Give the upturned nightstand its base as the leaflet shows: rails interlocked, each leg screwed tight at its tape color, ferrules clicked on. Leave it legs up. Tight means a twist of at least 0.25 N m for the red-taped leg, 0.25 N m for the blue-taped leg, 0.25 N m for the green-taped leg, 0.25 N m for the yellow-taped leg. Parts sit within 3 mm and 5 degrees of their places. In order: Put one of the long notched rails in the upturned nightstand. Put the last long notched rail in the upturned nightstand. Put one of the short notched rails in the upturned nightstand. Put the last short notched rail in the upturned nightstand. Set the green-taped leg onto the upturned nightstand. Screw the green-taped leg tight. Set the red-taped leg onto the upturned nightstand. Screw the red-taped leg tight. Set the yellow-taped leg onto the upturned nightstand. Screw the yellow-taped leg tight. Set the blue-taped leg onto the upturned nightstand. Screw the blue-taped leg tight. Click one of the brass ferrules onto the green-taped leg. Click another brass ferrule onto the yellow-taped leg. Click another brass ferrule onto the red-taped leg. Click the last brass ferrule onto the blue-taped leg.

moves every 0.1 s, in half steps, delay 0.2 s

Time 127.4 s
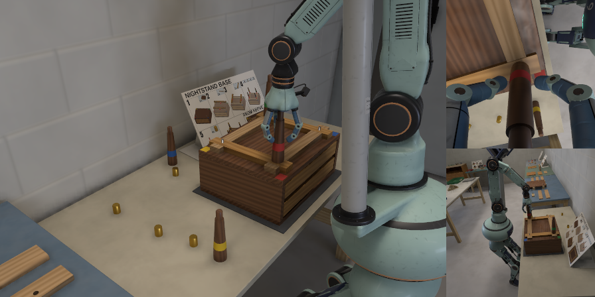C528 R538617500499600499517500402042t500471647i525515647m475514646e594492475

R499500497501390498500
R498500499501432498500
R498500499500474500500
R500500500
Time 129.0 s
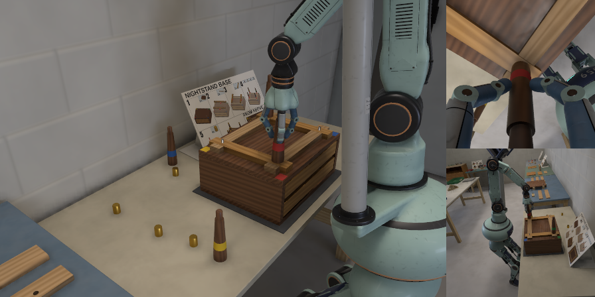C528 R538617500500600500582500443026t500479647i519510647m483511647e594492475

R502500501500616500500t500528484i466482475m531481476
R503500499500618500500t500531481i463480470m535479471
R503500499500620500500t500534478i460478465m538477466
R503500499500620500500t500535476i459477463m539476463
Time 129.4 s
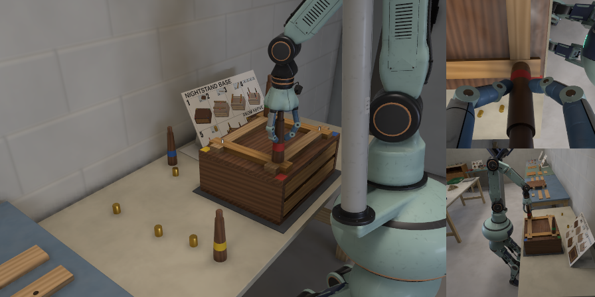C528 R538617500499600500523500403024t500481646i518510646m483510646e594492475

R503500499500620500500
R501500498499618502500
R501498498499620502500
R501498498500618500500
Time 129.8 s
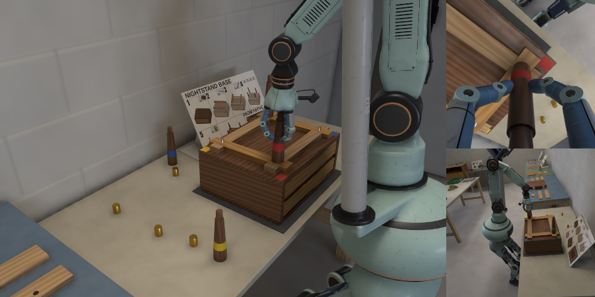C528 R538617500499600501438500421023t500481646i517510646m483510646e594492475

R501500498500620500500
R501500498500620500500
R501498498500620500500
R499498497499620502500
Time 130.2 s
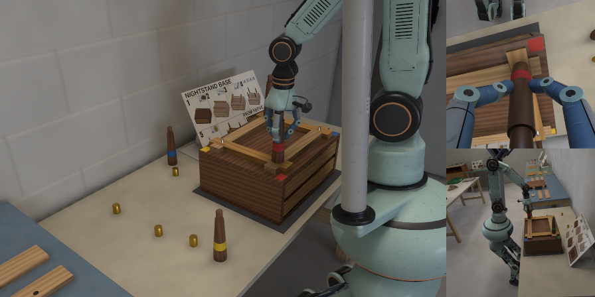C528 R539617500499600501400499498023t500481646i517510646m483510646e594492475

R499500497499620502500
R499500497500618500500
R499498497500618500500
R498498499500620500500
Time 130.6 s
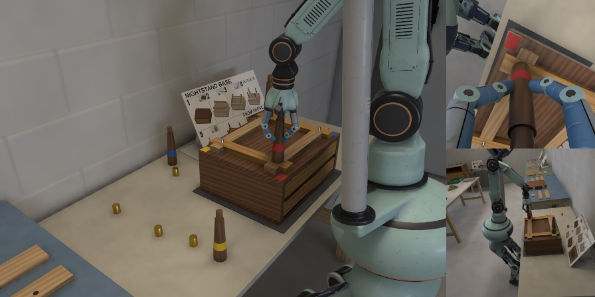C528 R539617500499600501435499576023t500482646i517510646m483510646e594492475

R500500500500620500500
R500500500500618500500
R500498500499618502500
R500498500499618502500
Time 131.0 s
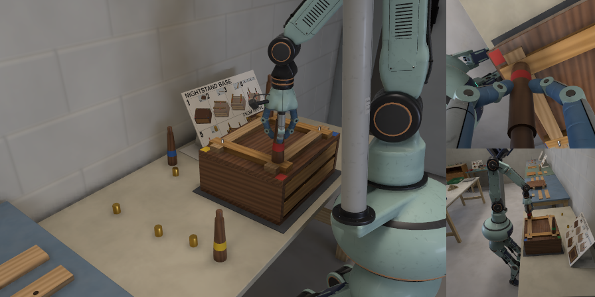C528 R538617500500600501519499598023t500481646i518510646m484510646e594492475

R500500500500620500500
R500500500500618500500
R500498500500620500500
R500498500500612500500t500533478i458478463
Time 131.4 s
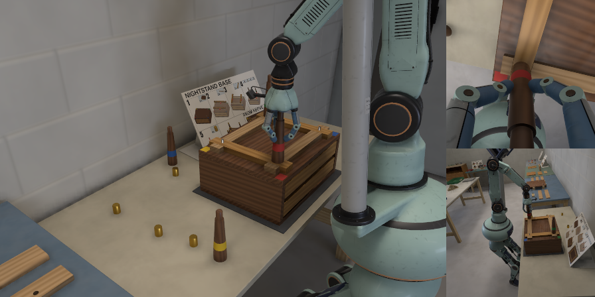C528 R538617500500600500588500548023t500481646i518510646m484510646e594492476

R500500500500570500500
R501500498500524500500
Rt500532480i460479466m537477466
Rt500527485i465482475m532480474
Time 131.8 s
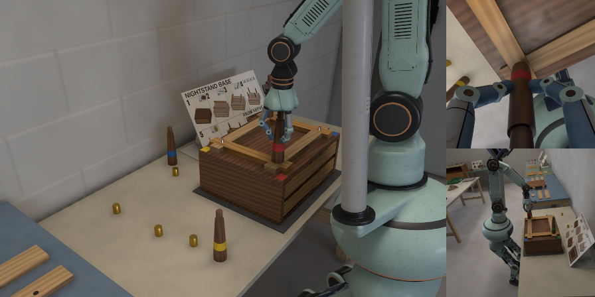C528 R538617500500600500599500485023t500481646i517510646m483510646e594492476

Rt500522489i471485482m527483481
Rt500508497i489494495m510494495
R500500500500496500500t500499500i501500500m499500500
R500500500500490500500t500497499i502502500m498501500
R500500500500478500500t500496499i504502500m496502500
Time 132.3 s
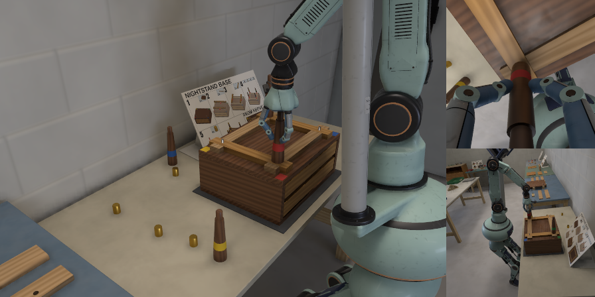C528 R538617500500600500599500485025t500480646i518510647m483511646e594492476

R500500500500440500500t500493500i506504500m494504500
R500500500500402500500t500493500m494504500
R501500498500386500500t500496501i503502500m496502500
R501500498500382500500
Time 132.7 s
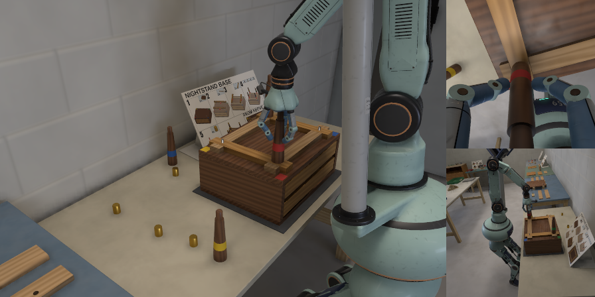C528 R538617500500600500598500518036t500474646i523513647m478513646e594492475

R500500500500380500500
R500500500500380500500
R500500500500382500500
R500500500500382500500
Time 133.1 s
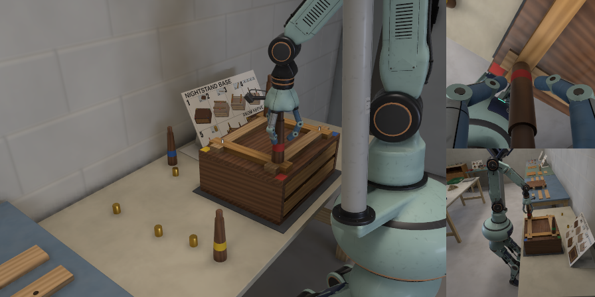C528 R538617500500600501548500588041t500471647i525515647m475514646e594492475

R500500500500380500500
R500500500500380500500
R502500501501380498500
R502500501501382498500
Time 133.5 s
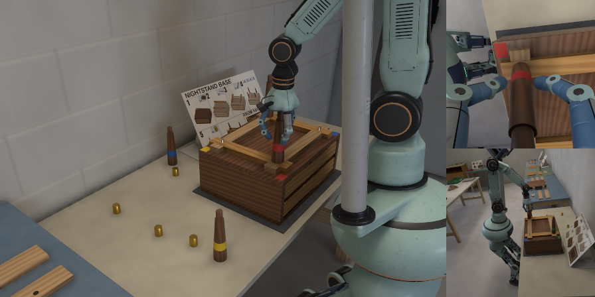C528 R538617500499600501463499593041t500471647i525515647m475514646e594492475

R500500500500382500500
R500500500500380500500
R500500500500380500500
R499500502500382500500
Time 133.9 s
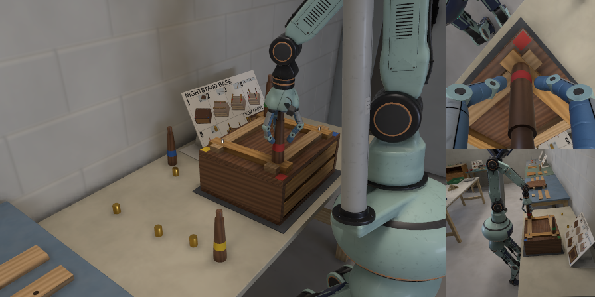C528 R539617500499600501404499529041t500471647i525515647m475514646e594492475

R499500502501382498500
R500500500501382498500
R500500500500380500500
R500500500500382500500
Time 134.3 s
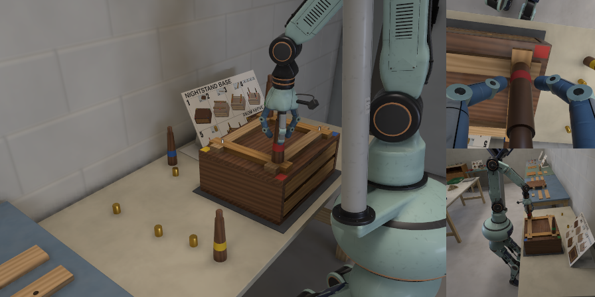C528 R539617500499600501417500444041t500471647i525515647m475514646e594492475

R500500500500382500500
R500500500500382500500
R500500500500382500500
R500500500500382500500
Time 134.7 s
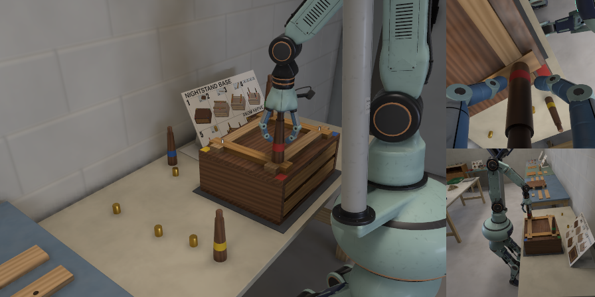C528 R538617500499600500492500400041t500471647i525515647m475514646e594492475

R500500500502382501500
R500500500502390501500
R500500500500430500500
R500500500500474500500
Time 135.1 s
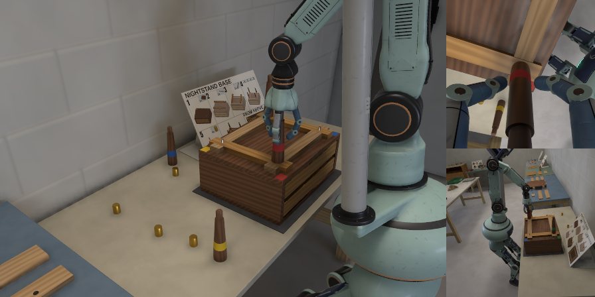C528 R538617500499600500572501430041t500471647i525515647m475514646e594492475

hold
R500500500
Rt500505500i496497500m503498500
hold
R500500500500502500500t500505500i496497500m503498500
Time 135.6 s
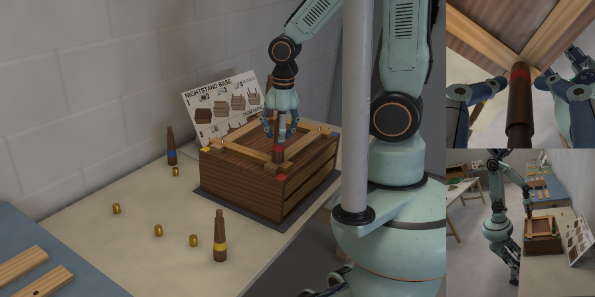C528 R538617500499600500585501447041t500471647i525515647m475514646e594492475

Rt500505500i495497500m504498500
Rt500505500i495498500
R500500500500502500500t500503500i495498500m503498500
R500500500500506500500t500500499i500500499m504498500
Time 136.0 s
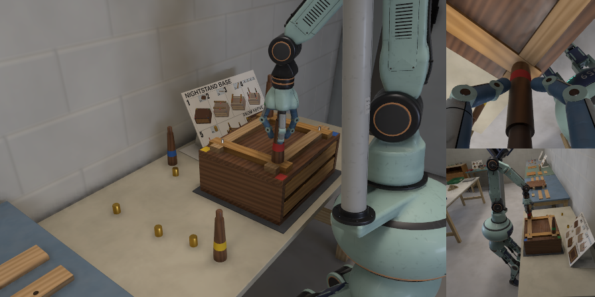C528 R538617500499600500584501446031t500477647i520512647m479512646e594492475

R500500500500516500500i500500499
R500500500500532500500t500508497i490494496m507496497
R500500500500566500500t500522490i473485485m522487486
R500500500500600500500t500529485i466481476m530481478
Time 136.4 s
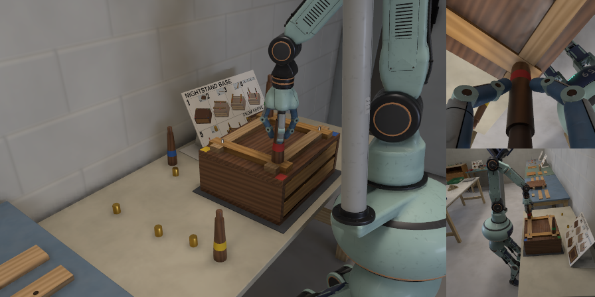C528 R538617500499600500581501442029t500478647i520511647m481511647e594492475

R500500500500616500500t500529483i465480474m531480476
R501500498500620500500t500531481i463478469m534479472
R501500498500620500500t500534477i460476464m537477467
R501500498497618501500t500535476i459476462m538477465
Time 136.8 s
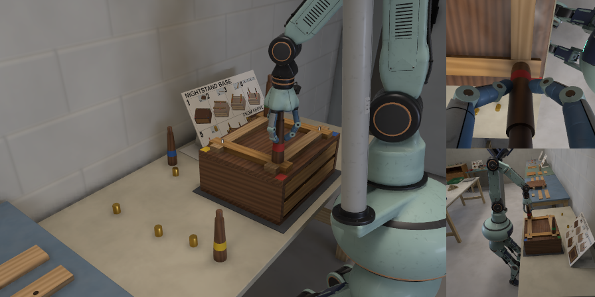C528 R538617500499600500529501404024t500480646i517510646m483511646e594492475

R501500498499618502500
R501500498500618500500
R501500498500620500500
R501500498499620502500
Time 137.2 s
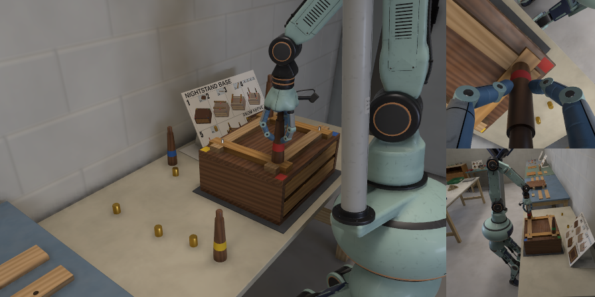C528 R538617500499600501444500417023t500481646i516511646m483511645e594492475

R501500498499620502500
R501500498500618500500
R499500497500620500500t500534477i460474462m538476464
R501500498500622500500
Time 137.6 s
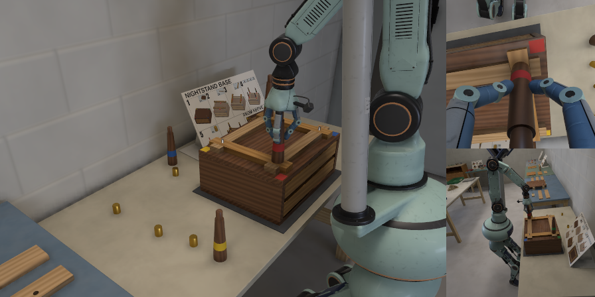C528 R539617500499600501400499492023t500481646i516511646m483511646e594492475

R501500498499618502500
R501500498500618500500
R501500498500620500500
R501500498500618500500
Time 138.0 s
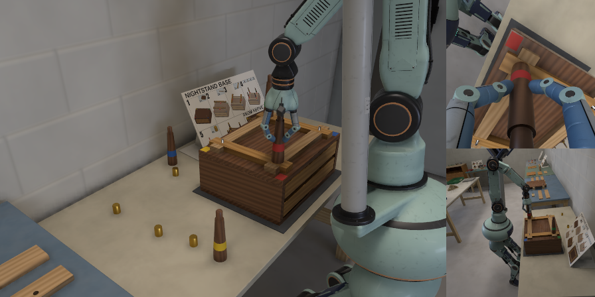C528 R538617500499600501430499572023t500481646i517511646m483511645e594492475

R501500498500618500500
R500500500500620500500
R500500500500620500500
R501500498500618500500
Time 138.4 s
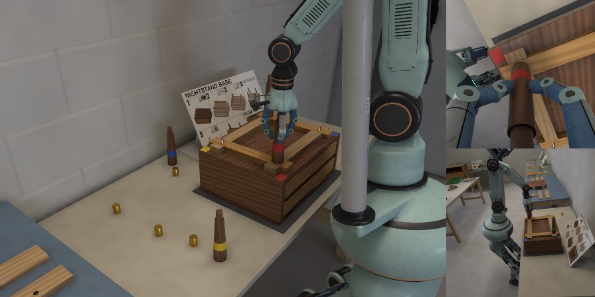C528 R538617500500600501512499599023t500481646i517511646m484511645e594492476

R501500498500618500500
R500500500500620500500
R500500500500620500500
R501500498500610500500
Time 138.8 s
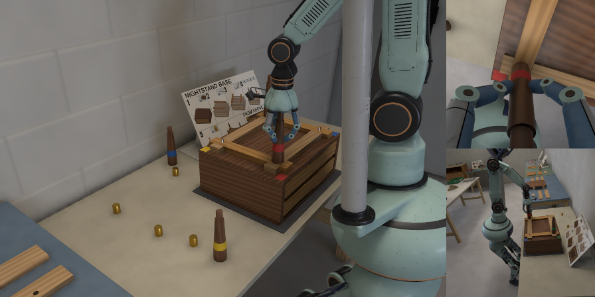C528 R538617500500600500585500553023t500481646i517511646m484511645e593492476

R501500498500570500500
hold
R501500498500504500500
hold
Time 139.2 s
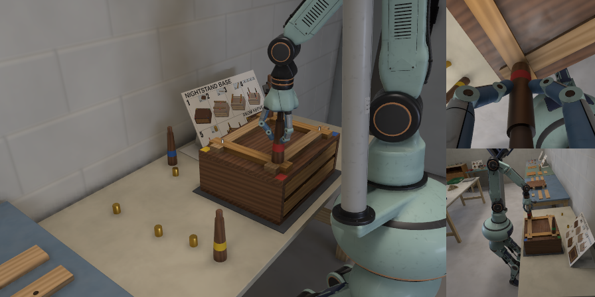C528 R538618500500600500598500482023t500481646i517510646m484511645e593492476

Rt500527485i467479474m530480476
Rt500510496i487492494m512492494
R501500498500496500500t500499500i501500500m499500500
R500500500500490500500t500497500i502502500m498502500
R500500500500476500500t500496500i504502500m496503500
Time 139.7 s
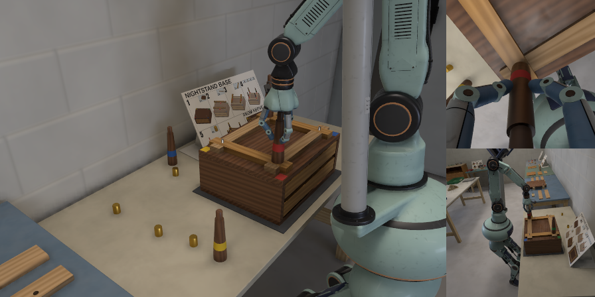C528 R538617500500600500598501480024t500480646i518511647m483511646e594492476

R500500500500440500500t500493499i507504499m493504500
R500500500500402500500t500493500i507503500
R500500500498384499500t500496500i504502500m496501501
R500500500498380499500
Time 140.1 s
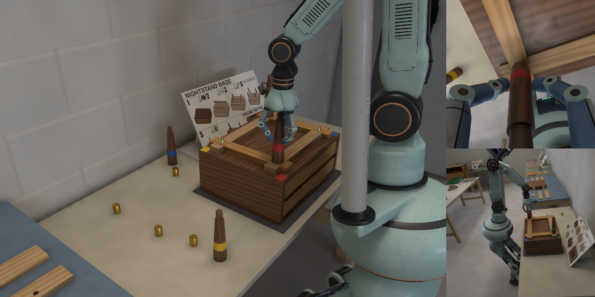C528 R538617500500600501599500513036t500474646i523514646m478514646e594492476

R500500500500380500500
R501500498500380500500
R501500498500380500500
R500500500500378500500
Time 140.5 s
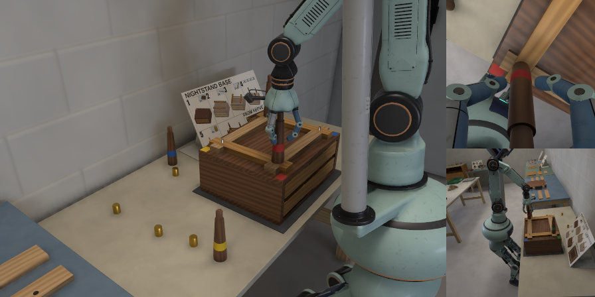C528 R538617500500600500552500585042t500471646i525515646m475514647e594492476

R500500500500380500500
R500500500500380500500
R500500500500380500500
R500500500500382500500
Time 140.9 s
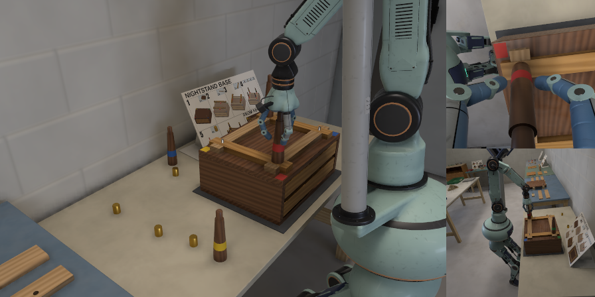C528 R539617500500600501465499594042t500471646i525515646m475514647e594492475

R502500501500380500500
R501500503500378500500
R499500502501378498500
R500500500501380498500
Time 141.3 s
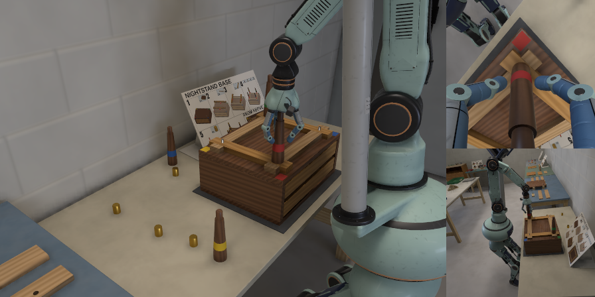C528 R539617500499600501405499532042t500471646i525515646m475514647e594492475

R500500500500380500500
R500500500500380500500
R500500500500378500500
R500500500500378500500
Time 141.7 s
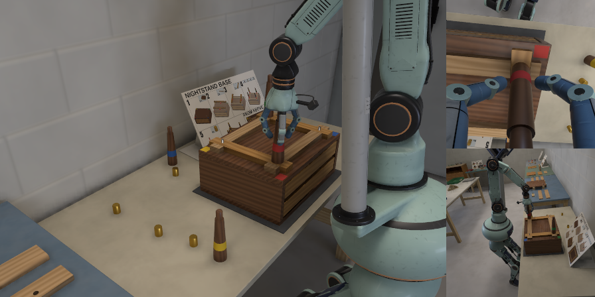C528 R539617500499600500416499446042t500471646i525515646m475514647e594492475

R499500502500380500500
R499500502500380500500
R500500500500380500500
R498500499502378501500
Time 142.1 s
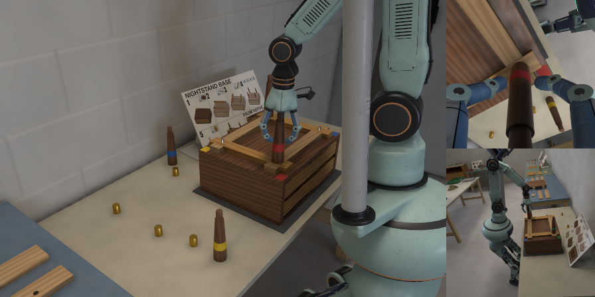C528 R538617500499600500490500400042t500471646i525515646m475514647e594492475

R498500499502378501500
R500500500501388498500
R500500500501432498500
R500500500500474500500
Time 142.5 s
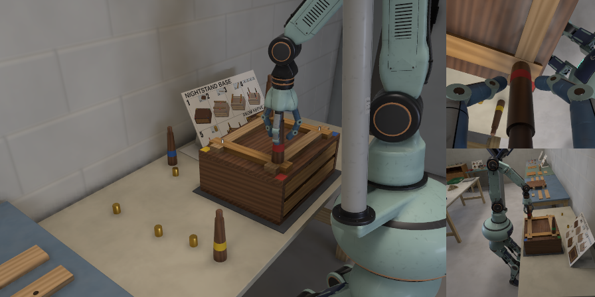C528 R538617500499600500572501431042t500471646i525515646m475514647e594492476

hold
hold
Rt500504500i496497500m504497500
R500500500500502500500
Rm505497500
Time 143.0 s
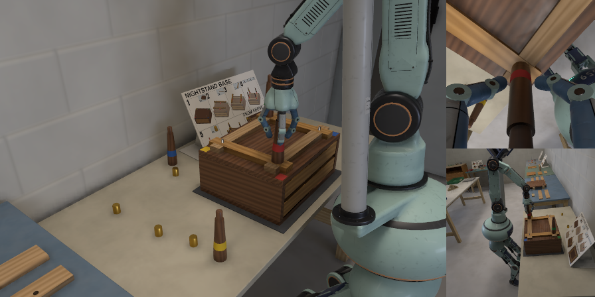C528 R538617500500600500585500447042t500471646i525515646m475514647e594492476

R500500500500502500500t500504501i496498500m505498500
R500500500500502500500t500504501i496498500m505498500
R500500500500504500500t500504500i496498500m505497500
R500500500500516500500t500506500i496498500m501500500
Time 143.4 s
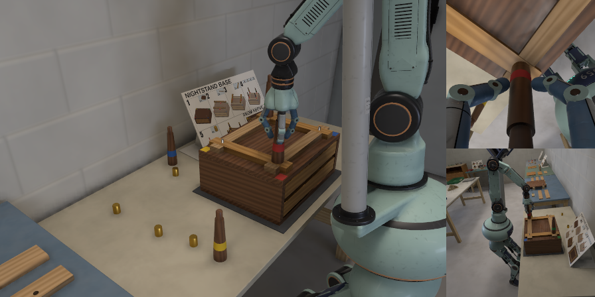C528 R538617500500600500584500446032t500476646i521512646m480511647e594492476

R500502500500532500500t500508497i491495496m510494495
R502502501500566500500t500522489i474485484m526484483
R503502499500600500500t500531479i462479468m537477467
R503500499500618500500t500534477i461478465m539476464
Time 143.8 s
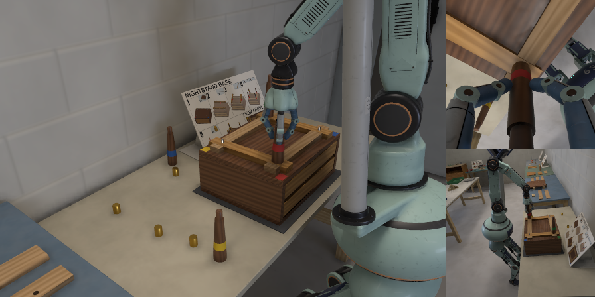C528 R538617500499600500577500436027t500479647i519511647m482511647e594492476

R503500499500620500500t500534476i460477463m540476462
R503498499500618500500i461477465
R503498499500620500500
R503498499500622500500
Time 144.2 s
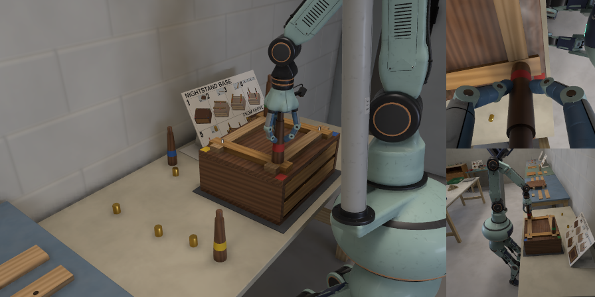C528 R538618500499600500507500400023t500481646i517511646m484510646e594492476

R502498497500620500500
R502498497499618502500
R502498497499618502500
R502498497500620500500
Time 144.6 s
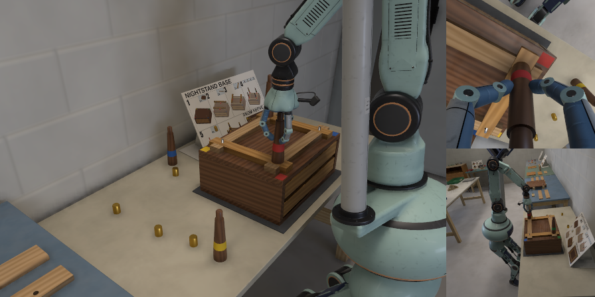C528 R538618500499600501427500432023t500481646i517511646m484510646e594492476

R501498498498622499500
R499498497500620500500
R499498497500620500500
R499498497499620502500
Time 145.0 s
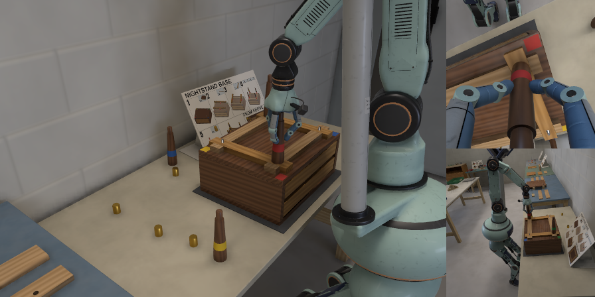C528 R539618500499600501401499513023t500481646i517511646m484510646e594492476

R499498497499620502500
R499498497500620500500
R498498499500620500500
R498498499500620500500t500532478i461476464
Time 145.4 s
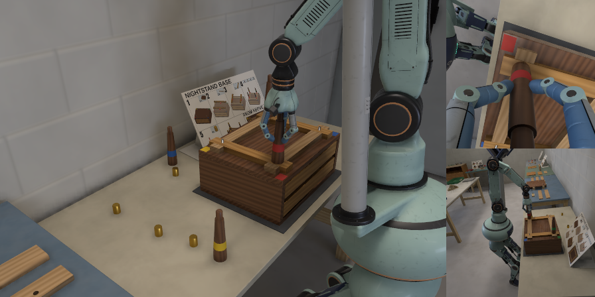C528 R539618500499600501448499585023t500481645i517511646m484511646e594492476

R498498499499618502500
R500498500499620502500
R500498500500618500500
R500498500500620500500
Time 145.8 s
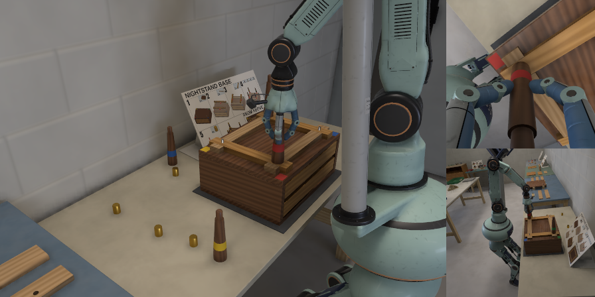C528 R538618500500600501534500594023t500481645i517511646m484510646e593492476

R500498500500620500500
R500498500500620500500
R500498500500610500500
R500498500500570500500
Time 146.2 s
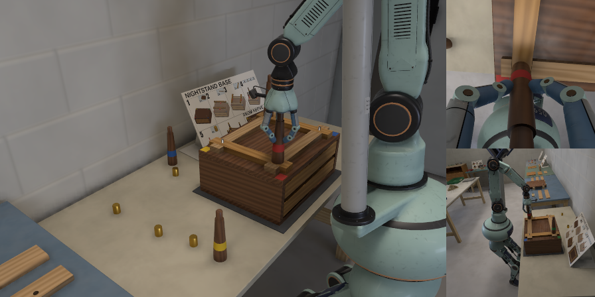C528 R538618500500600500594500533023t500481646i518510646m484510646e593492476

hold
Rt500531480i462478467m537477466
Rt500526485i467481475m532480474
Rt500524487i470482478m530481477
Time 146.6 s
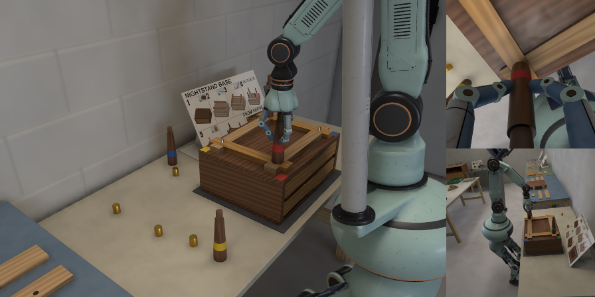C528 R538618500500600500598500480023t500481646i517510646m484510646e593492476

Rt500527484i466480474m534479473
Rt500524487i470482478m530481477
hold
R502496501
hold
R500498500t500527485i468481476m532481475
Rt500526485i469482477
Rt500514494i483490491m518489490
Rt500499500i499500500m500499500
R500498500500494500500t500498500i502501500m498501500
R500498500500488500500t500496500i503502500m497502500
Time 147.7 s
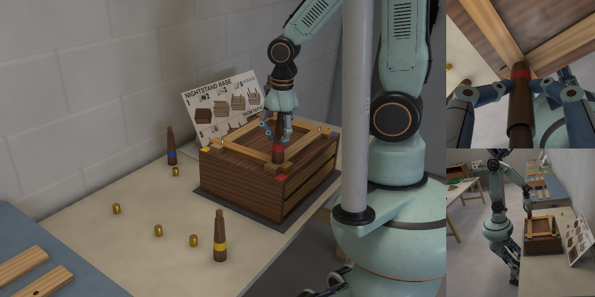C528 R538618500500600500598500481024t500480646i518510646m483510646e593492476

R500498500500462500500t500493500i506503500m493504500
R500500500500420500500t500493500i507503500m493504500
R501500498500392500500t500496500i504502500m495503500
R501500498500384500500
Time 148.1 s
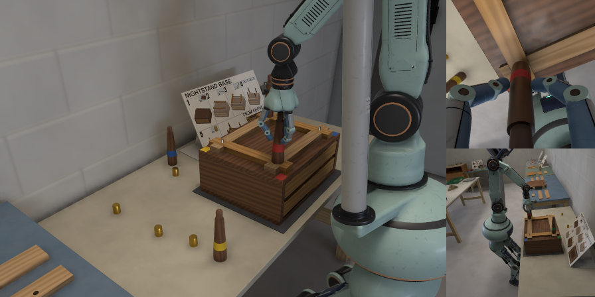C528 R538617500500600500600500502035t500474647i522513646m479512647e593492476

R500500500500384500500
R500500500500384500500
R500500500500384500500
R500500500500382500500
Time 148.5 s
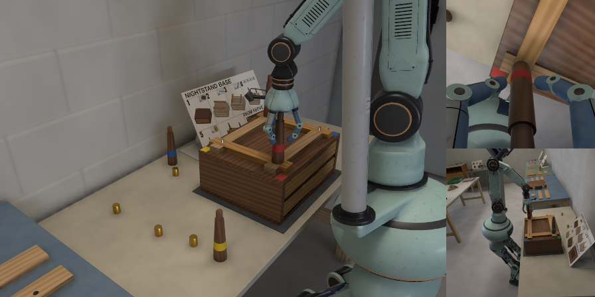C528 R538617500500600500563500577042t500471647i525514646m475515647e594492476

R500500500500384500500
R502500501500384500500
R502500501500384500500
R500500500500384500500
